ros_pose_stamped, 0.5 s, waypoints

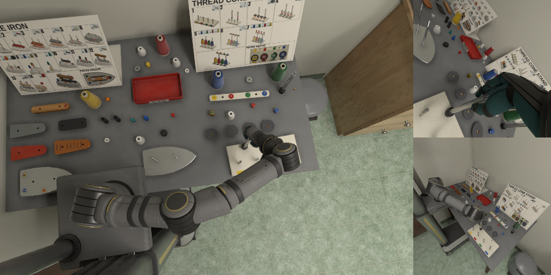R 201 -487 173, 0 -1 -100, 92 40 0, 14, tips 13 26 105, 18 52 106, 4 53 106. Base. Camera 48 -312 1095, 19 -3 -98, -15 -99 0
pose: {position: {x: 0.2011, y: -0.4873, z: 0.1734}, orientation: {x: 0.548, y: 0.837, z: -0.004, w: 0.002}}
gripper: {position: 0.0139}
thumb: {thumb_x: 0.0126, thumb_y: 0.0262, thumb_z: 0.1048}
index: {index_x: 0.0180, index_y: 0.0525, index_z: 0.1061}
middle: {middle_x: 0.0036, middle_y: 0.0528, middle_z: 0.1058}
base: {forward: 0.0000, left: 0.0000, turn_left: 0.000}

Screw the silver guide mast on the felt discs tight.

pose: {position: {x: 0.2000, y: -0.4855, z: 0.1721}, orientation: {x: 0.497, y: 0.867, z: 0.000, w: 0.001}}
gripper: {position: 0.0000}
thumb: {thumb_x: 0.0130, thumb_y: 0.0319, thumb_z: 0.1038}
index: {index_x: 0.0176, index_y: 0.0467, index_z: 0.1046}
middle: {middle_x: 0.0036, middle_y: 0.0482, middle_z: 0.1057}
base: {forward: 0.0000, left: 0.0001, turn_left: 0.000}
